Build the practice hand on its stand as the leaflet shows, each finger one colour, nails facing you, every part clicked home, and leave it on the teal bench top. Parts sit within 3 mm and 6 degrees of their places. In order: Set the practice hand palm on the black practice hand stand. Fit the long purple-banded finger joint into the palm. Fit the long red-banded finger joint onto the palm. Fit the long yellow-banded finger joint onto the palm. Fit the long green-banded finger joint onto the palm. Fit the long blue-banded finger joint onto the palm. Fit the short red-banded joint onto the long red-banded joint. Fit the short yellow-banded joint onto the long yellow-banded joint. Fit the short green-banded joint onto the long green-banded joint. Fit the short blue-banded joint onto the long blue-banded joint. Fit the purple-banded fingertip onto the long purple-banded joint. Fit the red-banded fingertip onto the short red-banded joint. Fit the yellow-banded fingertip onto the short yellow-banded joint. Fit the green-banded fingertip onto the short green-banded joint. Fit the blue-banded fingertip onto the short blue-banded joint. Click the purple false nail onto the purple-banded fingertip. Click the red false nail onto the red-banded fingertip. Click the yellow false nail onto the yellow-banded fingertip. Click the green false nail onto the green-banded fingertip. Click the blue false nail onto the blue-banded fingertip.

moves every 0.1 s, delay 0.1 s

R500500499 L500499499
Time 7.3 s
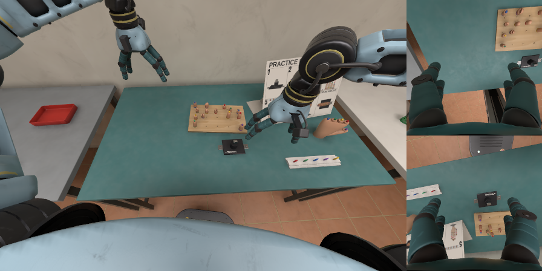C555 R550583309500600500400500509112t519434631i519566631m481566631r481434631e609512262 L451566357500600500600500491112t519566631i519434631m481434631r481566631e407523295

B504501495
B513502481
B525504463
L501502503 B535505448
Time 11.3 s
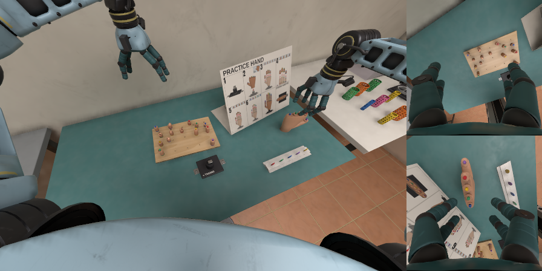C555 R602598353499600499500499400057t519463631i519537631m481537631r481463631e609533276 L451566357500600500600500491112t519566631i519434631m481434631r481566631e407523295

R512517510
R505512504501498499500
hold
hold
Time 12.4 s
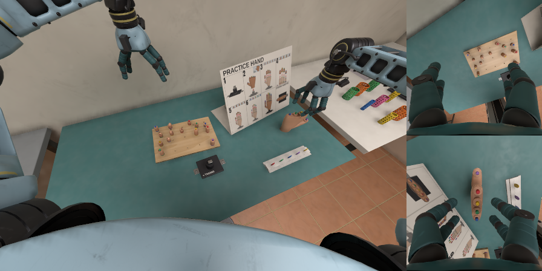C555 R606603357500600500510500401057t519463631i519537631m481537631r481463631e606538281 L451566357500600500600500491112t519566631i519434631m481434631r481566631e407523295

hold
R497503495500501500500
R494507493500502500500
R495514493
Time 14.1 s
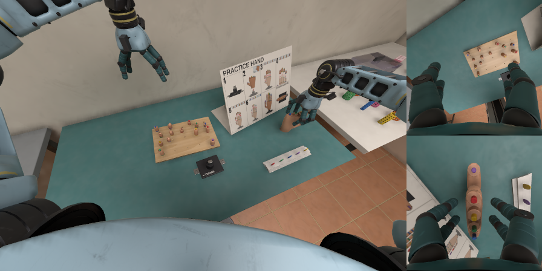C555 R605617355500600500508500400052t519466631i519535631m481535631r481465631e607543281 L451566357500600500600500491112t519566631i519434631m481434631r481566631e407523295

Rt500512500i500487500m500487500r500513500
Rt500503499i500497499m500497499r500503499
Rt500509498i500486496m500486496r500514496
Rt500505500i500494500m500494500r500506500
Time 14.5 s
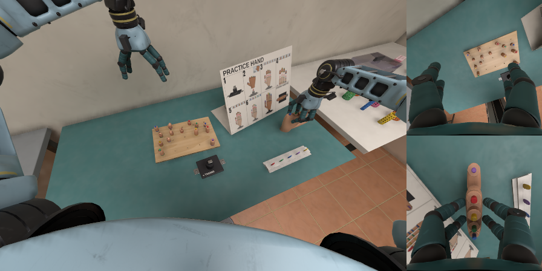C555 R605617355500600500508500400029t519478631i519523631m481523631r481477631e607543281 L451566357500600500600500491112t519566631i519434631m481434631r481566631e407523295

Rt500503501i500496501m500496501r500504501
Rt500509497i500486495m500486495r500514495
Rt500520490i500470484m500470484r500530484
Rt500522489i500466481m500466481r500534481
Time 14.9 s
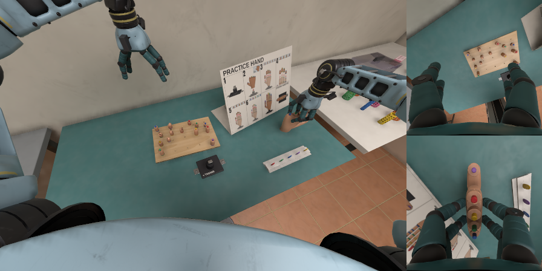C555 R605617355500600500508500400022t519481631i519519631m481519631r481481631e607543281 L451566357500600500600500491112t519566631i519434631m481434631r481566631e407523295

Rt500519491i500471484m500471484r500529484
Ri500471485m500471485r500529485
Ri500470484r500530484
Rm500469484
Rt500520491i500469483m500469483r500531483
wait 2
R499488499
R498477498501497500500
R492466495501488500500
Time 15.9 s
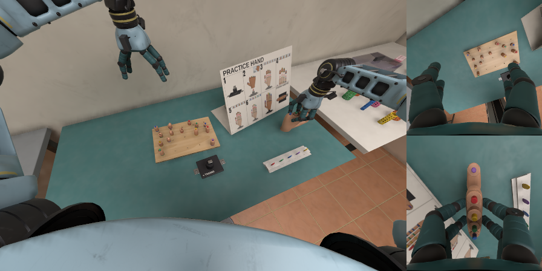C555 R605615355500600500508500400021t519482630i519519630m481518630r481482630e607542281 L451566357500600500600500491112t519566631i519434631m481434631r481566631e407523295

R485463490500478500500e504482492
R473467485500469500500e505483491
R465475481499464500500e505485490
R459484479499461500500e505490490
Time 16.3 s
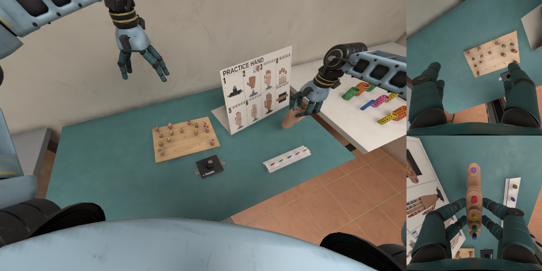C555 R599604352500600501535500406021t519482630i519519630m481518630r481482630e609537277 L451566357500600500600500491112t519566631i519434631m481434631r481566631e407523295

R459489478499460500500e504493492
R459493478500460500500e502495496
R460495479500460501500
R462496479499460501500
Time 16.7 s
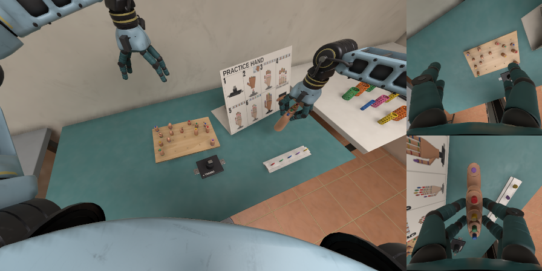C555 R584600345501600500575500434021t519482630i519519630m481518630r481482630e611533274 L451566357500600500600500491112t519566631i519434631m481434631r481566631e407523295

R463496480499460501500
R463496480499460500500
R463496481500461500500
R464496481500461500500e495496505
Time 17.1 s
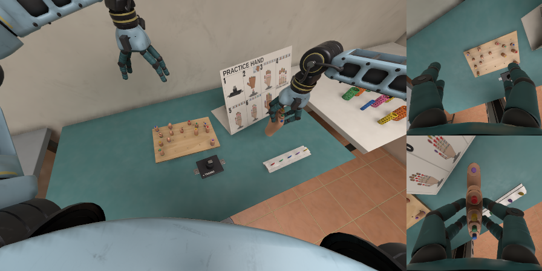C555 R571599338501600500597499477021t519482630i519519630m481518630r481482630e612533273 L451566357500600500600500491112t519566631i519434631m481434631r481566631e407523295

R464496481500461501500e493494506
R465496481499460501500e493497507
R465496481499460500500e492498508
R465496481499461500500e492499509
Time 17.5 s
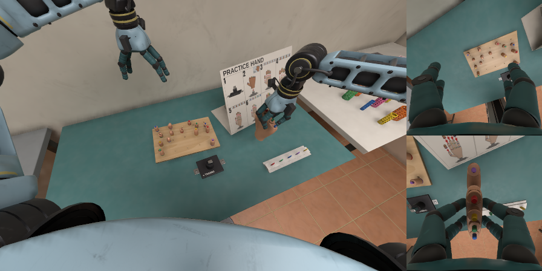C555 R559598331500600500597500526021t519482630i519519630m481518630r481482630e610531275 L451566357500600500600500491112t519566631i519434631m481434631r481566631e407523295

R465496481500461500500e490497510
R464496481500461501500e489497511
R464497481500461501500e487497512
R463497480499461501500e485497513
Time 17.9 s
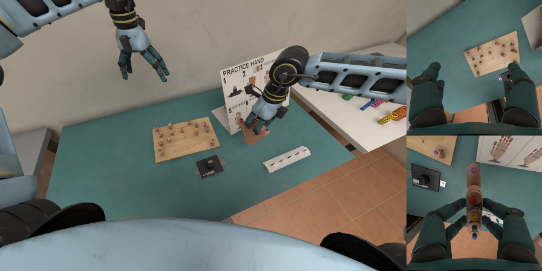C555 R546597325501600500573499568021t519482630i519519630m481518630r481482630e607530278 L451566357500600500600500491112t519566631i519434631m481434631r481566631e407523295

R463496480500461500500
R462496480500461500500
R461495479500461500500
R459496478499461501500
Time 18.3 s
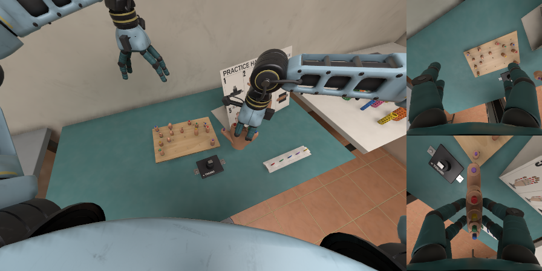C555 R533596318501600500532499595021t519482630i519519630m481518630r481482630e601529283 L451566357500600500600500491112t519566631i519434631m481434631r481566631e407523295

R458496477499461501500
R459497477500463501500e472497516
R460498478500467501500
R464500480500473500500
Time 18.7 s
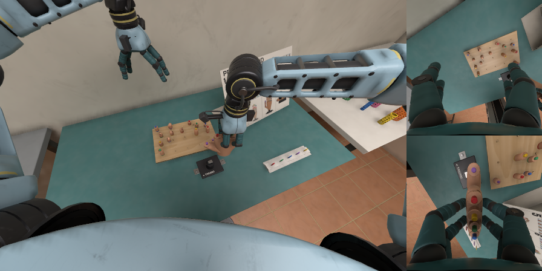C555 R518595310501600500485500599021t519482630i519519630m481518630r481482630e592528288 L451566357500600500600500491112t519566631i519434631m481434631r481566631e407523295

R469503483500479500500
R479508488500488501500
R488511492500495501500
R495509496
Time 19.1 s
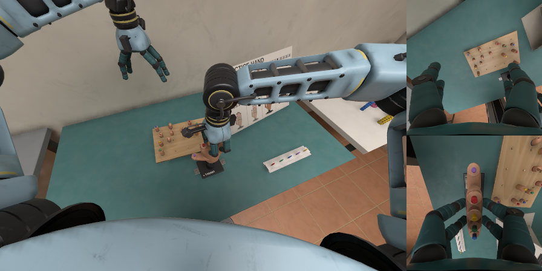C555 R508597305501600500462500593021t519482630i519519630m481518630r481482630e583528293 L451566357500600500600500491112t519566631i519434631m481434631r481566631e407523295

hold
hold
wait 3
R502500499
hold
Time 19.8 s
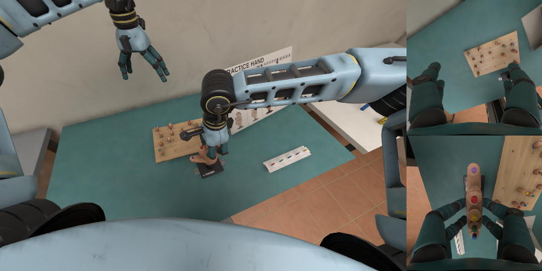C555 R507598304500600500462500593021t519482630i519519630m481518630r481482630e581529294 L451566357500600500600500491112t519566631i519434631m481434631r481566631e407523295

hold
hold
R501501499
R500504499501500501500
R500507499
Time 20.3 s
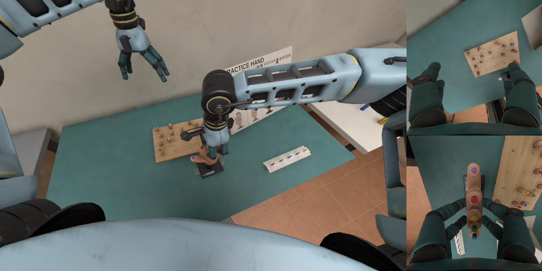C555 R507599304500600500462500593021t519482630i519519630m481518630r481482630e582529294 L451566357500600500600500491112t519566631i519434631m481434631r481566631e407523295

R501508498
R501508498501500500500
R501508499
R500508499
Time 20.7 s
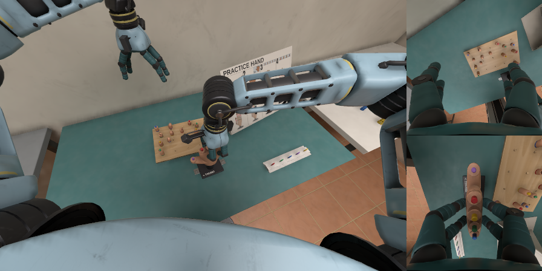C555 R507602304500600501462499593021t519482630i519519630m481518630r481482630e582531294 L451566357500600500600500491112t519566631i519434631m481434631r481566631e407523295

R501508499
R501506499t500519492m500468482r500532482
hold
hold
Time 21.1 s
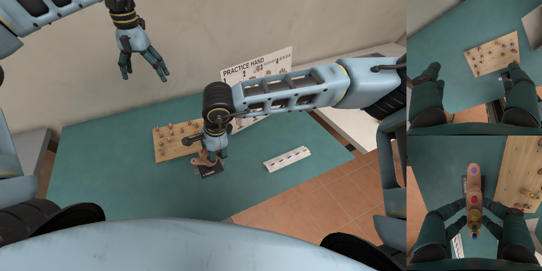C555 R507605304500600501462499593021t519482630i519519630m481518630r481482630e581532294 L451566357500600500600500491112t519566631i519434631m481434631r481566631e407523295

hold
R500503499
R500506499
R501509499
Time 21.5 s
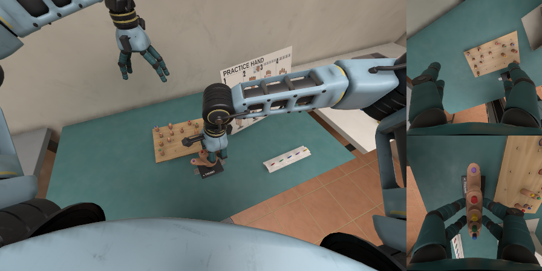C555 R507606304500600501462499593021t519482630i519518630m481518630r481482630e581532295 L451566357500600500600500491112t519566631i519434631m481434631r481566631e407523295

R501508499
R501507499
R501509499
R501510499i500468482
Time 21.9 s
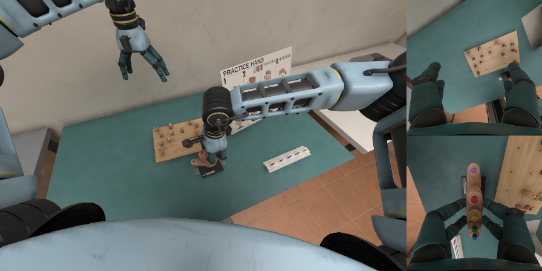C555 R507607305500600502462498593021t519482630i519519630m481518630r481482630e581533295 L451566357500600500600500491112t519566631i519434631m481434631r481566631e407523296

Rt500521490
Ri500467481m500467481r500533481
Rt500522489i500465480m500465480r500535480
R501509500t500524489i500463478m500463478r500536479
Rt500525488i500462477m500462477r500538477
Ri500461476m500461476r500538476
Rt500520492i500469484m500469484r500530484
R501504499t500507498i500489496m500489496r500511496
R502499499t500499500i500501500m500501500r500499500
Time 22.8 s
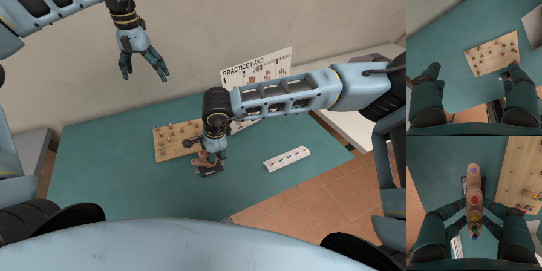C555 R507608305500600502462498593020t519482629i519518630m481518630r481482630e581534296 L451566358500600500600500491112t519566631i519434631m481434631r481566631e407523296

Rt500497500i500503500m500503500r500497500
R501499499t500495500i500504500m500505500r500495500
R501499499t500490501i500511501m500511501r500490501
Rt500490501r500490501
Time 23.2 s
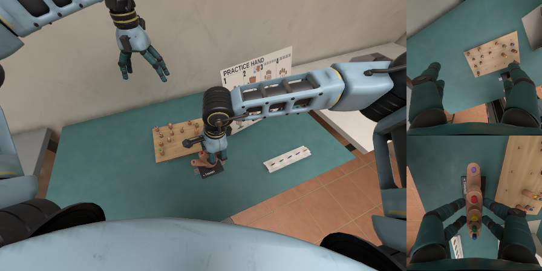C555 R507607304500600501462499593027t519478629i519522630m481522630r481478630e581533295 L451566357500600500600500491112t519566631i519434631m481434631r481566631e407523295

Rt500494501i500507501m500507501r500493501
Ri500503500
Rm500501500
hold
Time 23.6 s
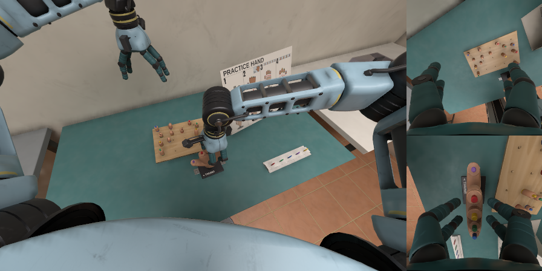C555 R507607304500600501462498593045t519469631i519531631m481531631r481469631e581533295 L451566357500600500600500491112t519566631i519434631m481434631r481566631e407523295

hold
R502487499 L501489498
R506474499500501500500e506488494 L503481497
R521462500500505500500e523481485 L511482494501497500500
R540459500499508500500 L522493490502493500500
R560460502499512500500 L535512485504487500500
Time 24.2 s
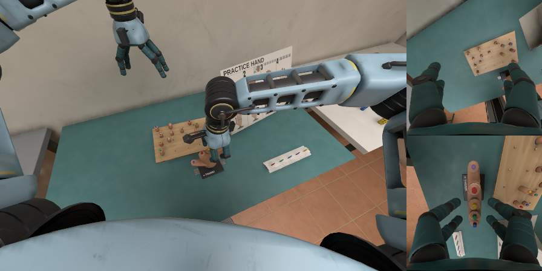C555 R510600304500600502464498593045t519469631i519531631m481531631r481469631e584529293 L452562356500600500600500492112t519566631i519434631m481434631r481566631e408521295

R572465502498514500500 L546530481505482500500
R580473503498517499500 L553545477506477501500
R582480503499517499500e554508447 L556552475507473501500
R584489503499518498500e549514444 L556555474508471501500
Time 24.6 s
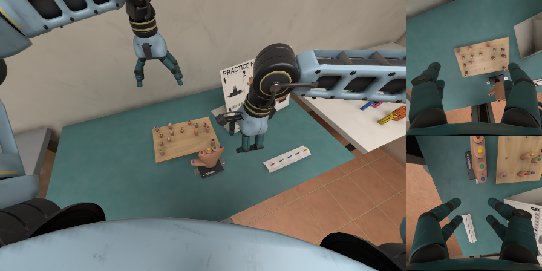C555 R532587306499600501480499598045t519469631i519531631m481531631r481469631e605527279 L466570351499600506599501512112t519566631i519434631m481434631r481566631e410521297

R584497502499517498500e541519444 L556556473508470501500e538499516
R582507502499517498500e534525447 L557556473508471502500e549501518
R578513502499515499500e526525451 L556556473507471503500
R569515502500512498500 L554555475507473503500
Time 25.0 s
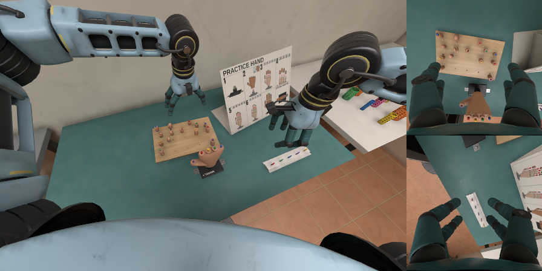C555 R562585308499600500501500600045t519469631i519531631m481531631r481469631e621534259 L486589343492599514588501547112t519566631i519434631m481434631r481566631e423521302

R557514501500509498500 L549553477506476503500
R542512501 L540550480505481502500
R529509500 L529544485503486502500
R516505500 L516536491
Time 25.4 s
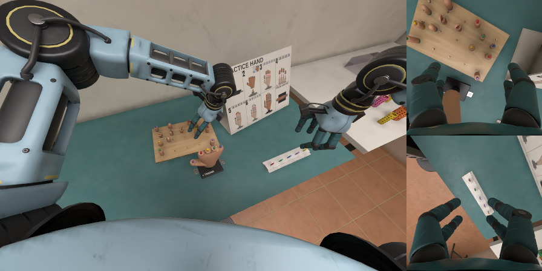C555 R583590309499600500513500599045t519469631i519531631m481531631r481469631e626541246 L503608335482597517570501571112t519566631i519434631m481434631r481566631e444527308

L507528496
L501517498
L499507499501500499500
hold
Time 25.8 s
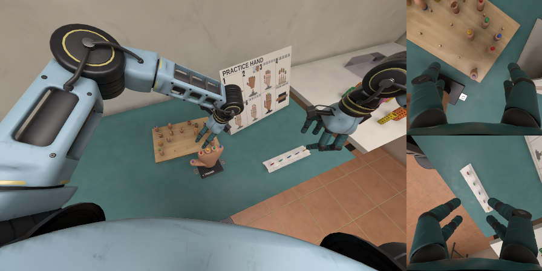C555 R587591309500600500513500599045t519469631i519531631m481531631r481469631e626543244 L508620333480597516565501576112t519566631i519434631m481434631r481566631e451533309

hold
hold
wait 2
R498499499 L498499499
R497499499
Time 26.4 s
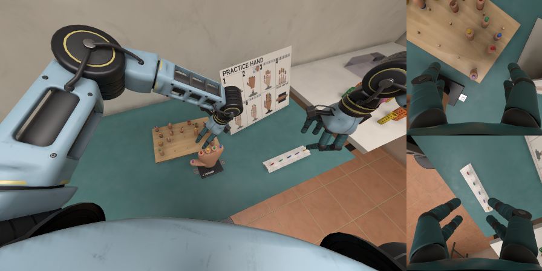C555 R588591309500600500513500599045t519469631i519531631m481531631r481469631e627543244 L508620333480597517565500576112t519566631i519434631m481434631r481566631e451533309

L498499499
hold
hold
Lt500505498i500495498m500502500r500498500
Lt500515492i500485492m500505501r500495501
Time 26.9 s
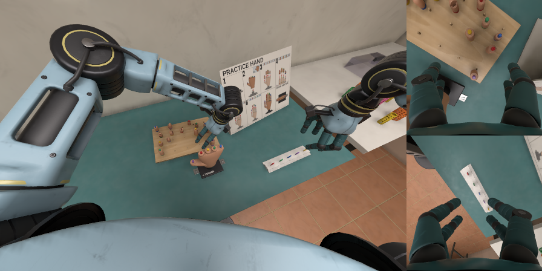C555 R587591309500600500513500599045t519469631i519531631m481531631r481469631e627543244 L508620333480597517565500576112t519566631i519434631m481434631r481566631e451533309

Lt500517491i500484491m500519505r500481505
Li500487493m500519505r500481505
Li500493496m500518504r500482504
Lm500512501r500488501
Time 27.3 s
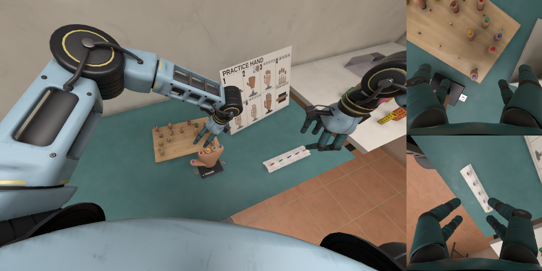C555 R587591309500600500513500599045t519469631i519531631m481531631r481469631e627543244 L507620333480597517565500576112t519582623i519419624m481447635r481553635e451533309

Lm500508500r500492500
Lm500506499r500494499
Lm500506499r500494499
Lm500506499r500494499
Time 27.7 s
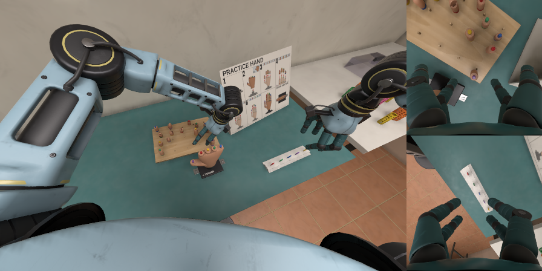C555 R587591309500600500513500599045t519469631i519531631m481531631r481469631e627543244 L507620333480597517565500576112t519584622i519417622m481460636r481540636e451533309

Lm500506499r500494499
Lm500506498r500494498
Lm500505498r500494498
Lm500504498r500496498
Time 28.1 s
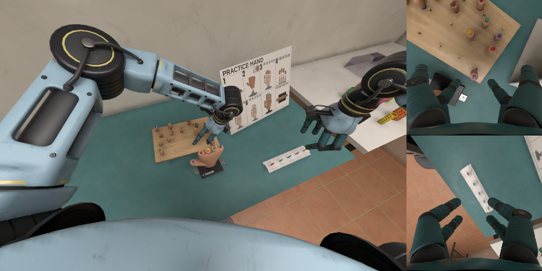C555 R587591309500600500513500599045t519469631i519531631m481531631r481469631e626543244 L507620333480597517565500576112t519584622i519417622m481467634r481534634e451533309

Lm500506498r500494498
Lm500505498r500495498
hold
hold
